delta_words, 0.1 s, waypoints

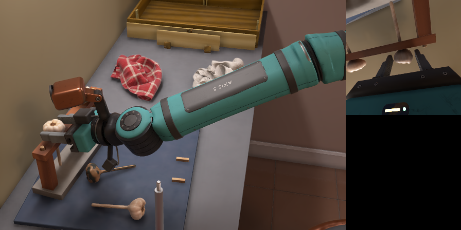R -266 654 850, -90 24 37, -38 0 -93, 59. Camera 822, 0 59 81, 100 0 0

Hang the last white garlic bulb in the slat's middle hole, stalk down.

R right 0 tipaway 0
